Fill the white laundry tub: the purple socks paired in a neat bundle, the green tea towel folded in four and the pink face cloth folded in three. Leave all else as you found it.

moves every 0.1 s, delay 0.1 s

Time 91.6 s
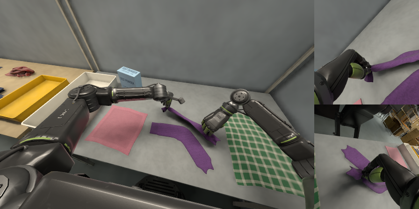C549 R568627309501600500416501446000t514541625i522549625m505551626r487547622l473549609e616586259 L516628355500600500460501408000t516459624i522447627m504452625r488453622l472452609e431571318 E510549

R491507465499495501500 L485509458499495501500e487510494
R487512470499497501500 L484514466499497500500m501513493e487511493
R485517475 L483518473
R484518478 L483519477
R484519480 L484519480
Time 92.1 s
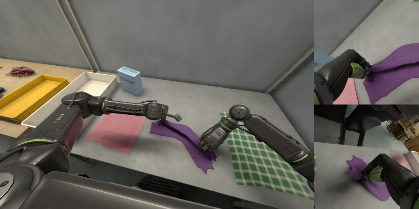C549 R562634292500600500419500441000t514541625i522549625m505551626r487547622l473549609e620588249 L508634337500600500467500406000t516459624i522447627m504452625r488453622l472452609e423577315 E510549

R486519481 L485519481
R490516486 L490517486
R494512492 L494513492
R497507496 L497507497
hold
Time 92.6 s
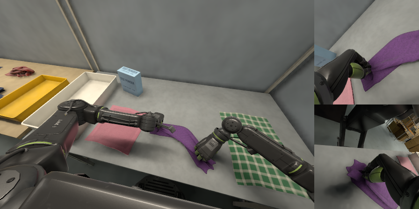C549 R557642285500600500419500441000t514541625i522549625m505551626r488547622l473549610e620591244 L503643330500600500466500406000t516459624i522447627m504452625r488453622l472452609e418582311 E510549

hold
hold
L499499499
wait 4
L499499499
hold
hold
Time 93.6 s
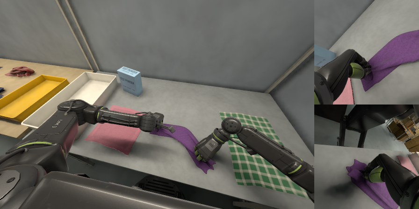C549 R557643285500600500419500441000t514541625i522549625m505551626r488547622l473549609e620592244 L503643329500600500466500406000t516459624i522447627m504451625r488453622l472452609e418582310 E510549

hold
Rt507544473i496475487m500487493r500501500l499501500 Lt505459475i496528486m501511494r500499500l500498500
Rt504526487i498490495m499499497r499509501l497509501 Lt502478489i498511495m500498498r499488502l498491502
Rt502494498i499513500m500516499r499525502l497520501 Lt499512500i499484501m500480501r498475502l498474502
Rt501475500i500527500m501522500r500525500l501526500 Lt499530500i499473499m500470501r499469500l500467500
Rt502470501i499526499m501519500r501517499l502521499 Lt500537501i499467498m501473500r501478499
Rt501476501i499519499m500515500r501509498 Lt500526500i500479497m501481499r502490498
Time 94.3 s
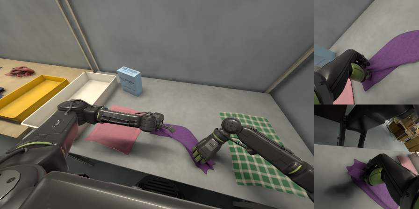C549 R557643285500600500419500441022t515530624i522566626m504567625r487570623l471571610e620592244 L503643329500600500466499406030t515474624i521429627m503430626r486427623l470423611e418582310 E510549

Rt500492500i499506500m500507500r500506499l501505499 Lt500509500i500493499r501493499l502494498
Lm500496500l501497499
Li500502501
Rt500501500l500501500
Li500501500
hold
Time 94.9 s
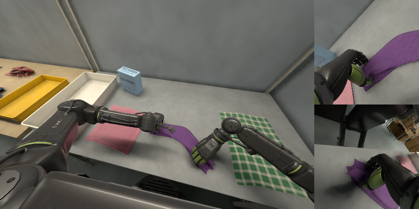C549 R557643285500600500419500441047t515516624i521578626m504577625r487578622l472580609e620592244 L503643329500600500466500406058t515490625i521417625m504416625r487417622l472414609e418582310 E510549

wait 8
R499498499500501499500 L500498499500501500500
R499494499500503499500 L500495499500503500500
R500488500500507500500 L499491499500506500500
R500481499500512500500 L499483499500510500500
R500477499500516500500 L500477499501513500500
R501476500501518500500 L502475500501514500500
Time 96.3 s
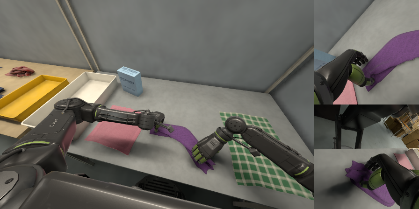C549 R557638285500600499413500450047t515516624i521578626m504577625r487578622l472580609e622589242 L503639329499600499458499409058t515490625i521417625m504416625r487417622l472414609e416579311 E510549

R503476502501518500500 L504477500500514500500
R506478504500518500500 L508481501500515500500
R510482507500519500500 L512484501500515500500e503485506
R513485509500519500500 L515487502500514500500e509485508
R516487510500519500500 L519491502500514500500
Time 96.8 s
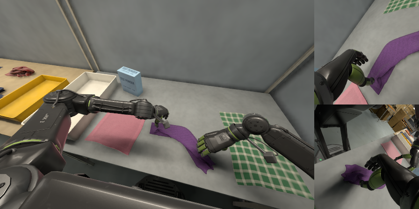C549 R560626288501600500401501483047t515516624i521578626m504577625r487578622l472580609e627581235 L507628330499600500435500424058t515490625i521417625m504416625r487417622l472414609e414571313 E510549

R518489512500519500500 L522495502500515500500
R520491514501518500500 L523497503500514499500
R520492514501518500500 L523498503500514499500
R520493514500519500500 L523498503500514500500
R520493514500519500500 L523497503500513500500
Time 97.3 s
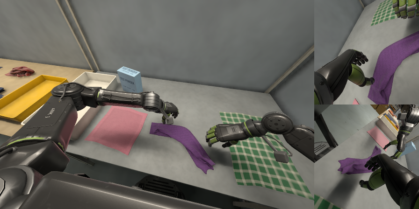C549 R570621295500600500402500519047t515516624i521578626m504577625r487578622l472580609e631573228 L519626332499600500417499445058t515490625i521417625m504416625r487417622l472414609e422567317 E510549

R520493513501518500500 L523498503500513500500
R520492513501518499500 L522498503500514499500
R519492513500519499500 L522498502500514499500
R519492513500519500500 L522498502500513500500
R519493514501519500500 L522498503500513500500e525496504
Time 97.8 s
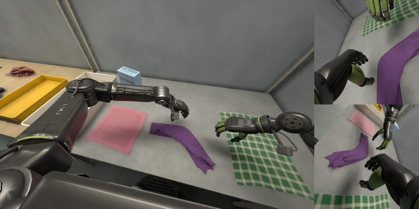C549 R582618303500600500415500552047t515516624i521578626m504577625r487578622l472580609e632566223 L532625334499600499405499468058t515490625i521417625m504416625r487417622l472414609e433565321 E510549

R520493513501519499500 L523498503501514500500e527497503
R519492513500518499500 L523498503501514500500
R520492514500518500500 L523498503500514499500
R520493514500518500500 L522499503500514499500
R520492514501519500500 L523498504501514500500
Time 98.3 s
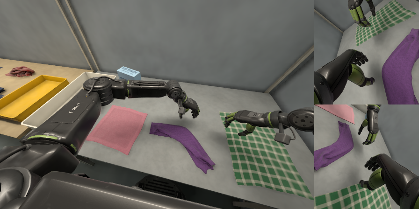C549 R593614311500600500438500579047t515516624i521578626m504577625r487578622l472580609e633563221 L545625336499600499400499494058t515490625i521417625m504416625r487417622l472414609e448565322 E510549

R520491514501519500500 L524499503501514500500
R520492513500518499500 L524501503500514499500
R518493512500515499500 L520504502500512499500
R512494508501510499500 L513509501501508500500
R505496504501506500500 L507510501501504500500
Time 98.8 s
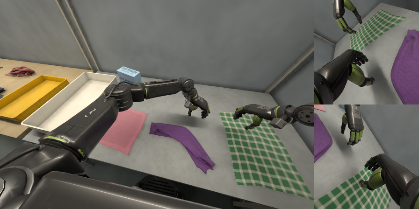C549 R605611318500600500468500595047t515516624i521578626m504577625r487578622l472580609e632563223 L558626338499600499402499520058t515490625i521417625m504416625r487417622l472414609e465569318 E510549

L502506500
L499501499
hold
R499499499
B500501499
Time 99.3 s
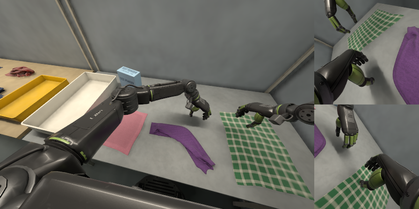C549 R606610320500600501473499596047t515516624i521578626m504577625r487578622l472580609e632563223 L560629338499600500403499523058t515490625i521417625m504416625r487417622l472414609e469571317 E510549

B499508492
B497520481
B495533470
R493496499500500499500 B494544461
B494553452
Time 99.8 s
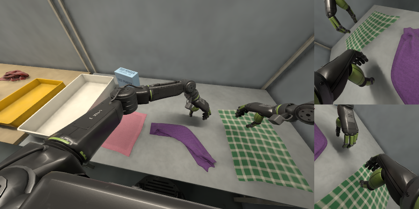C549 R605610319499600500473499596047t515516624i521578626m504577625r487578622l472580609e630563223 L558629338498600500403498523058t515490625i521417625m504416625r487417622l472414609e466571317 E510549

B494558446
B494561443
B493562443
B493560445
B494555449
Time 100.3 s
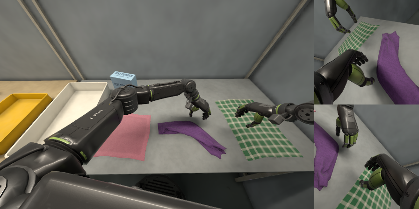C549 R606610320500600500473500596047t515516624i521578626m504577625r487578622l472580609e632564223 L560629338499600500403499523058t515490625i521417625m504416625r487417622l472414609e469571317 E510549

B495548456
B495539464
B496527475
L502499499500501500500 B498515486
hold
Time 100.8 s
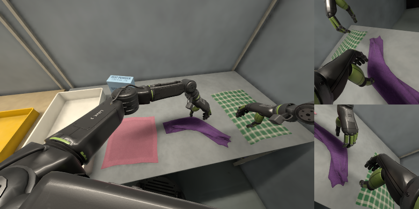C549 R608610320501600500473500596047t515516624i521578626m504577625r487578622l472580609e634564223 L561629338499600500403499523058t515490625i521417625m504416625r487417622l472414609e472571316 E510549

hold
hold
hold
L495498499
hold
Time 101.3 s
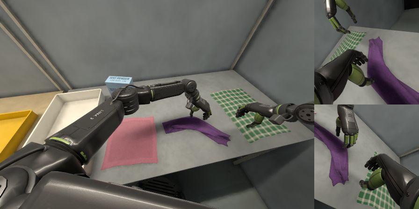C549 R606610320500600500473500596047t515516624i521578626m504577625r487578622l472580609e632564223 L560629338499600500403499524058t515490625i521417625m504416625r487417622l472414609e469571316 E510549

hold
hold
hold
hold
L499504498
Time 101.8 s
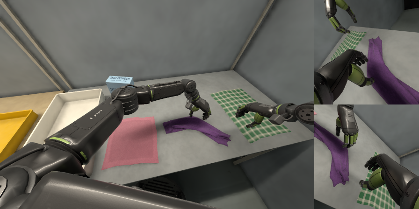C549 R607610320500600500473500596047t515516624i521578626m504577625r487578622l472580609e632564223 L560629338499600500403499524058t515490625i521417625m504416625r487417622l472414609e469571317 E510549

L500516497
L501525496500500499500
L500526496
L500522497
L500519498
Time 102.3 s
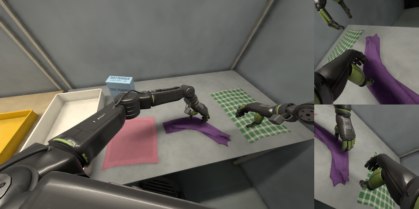C549 R607610320500600500473500596047t515516624i521578626m504577625r487578622l472580609e632564223 L561638337500600500403500524058t515490625i521417625m504416625r487417622l472414609e471577314 E510549

L499514499
L498508499
L498505499
Lt500499500m500500501
hold
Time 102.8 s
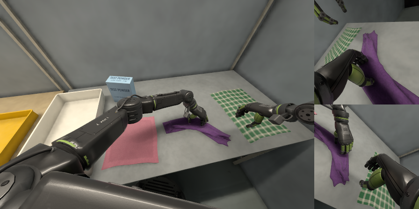C549 R607610320500600500473500596047t515516624i521578626m504577625r487578622l472580609e633564223 L561644337500600500403500524059t515491624i521417625m504417625r487417622l472414609e473580313 E510549

hold
Lt500497500i500502500m500502500r500502500l500503500
Lt500495500i500505500m500505500r500505500l500505500
L497504500501500501500i500505500l500505500
Li500505500m500505500r500505500l500505500
L497503499500500501500t500495500i500505500m500505500r500505500l500505500
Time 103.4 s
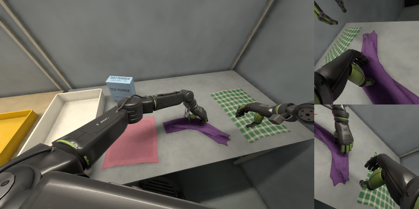C549 R607610320500600500473500596047t515516624i521578626m504577625r487578622l472580609e632564224 L561644337500600501403499524054t515490624i521420625m504421625r487421622l472419609e473580313 E510549

Lt500495500i500505500r500506500l500505500
L497504499t500495500i500505500m500504500r500506500l500505500
Lt500495500i500505500m500504500r500506500l500505500
Lt500495500i500505500m500504500r500506500l500505500
Lt500494500i500505500m500504500r500506500l500505500
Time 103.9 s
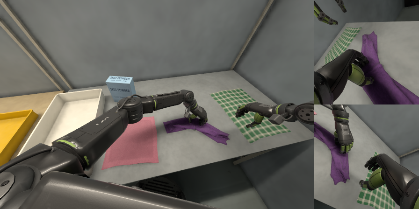C549 R607610320500600500473500596047t515516624i521578626m504577625r487578622l472580609e632564223 L561644337499600501403499524046t514486624i521425625m504426625r487430622l472427609e473580313 E510549

Lt501499500i500505500m500504501r500506500l500505500
Li500505500m500504501r500506500l500505500
Li500505500m500504500r500506500l500505500
Li500505500m500505500r500506500l500505500
Li500505500m500505500r500506500l500505500
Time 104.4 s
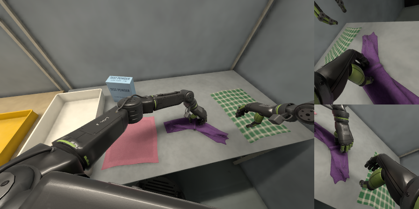C549 R607610320500600500473500596047t515516624i521578626m504577625r487578622l472580609e632564223 L561644337499600501403499524039t515485624i521431625m504432625r487439622l472435609e473580313 E510549

L496503500i500505500m500504500r500506500l500505500
Li500505500m500505500r500506499l500505500
L497504500i500505500m500504500r500506499l500505500
Li500505500m500504500r500506500l500505500
Li500505500m500504500r500505500l501505500
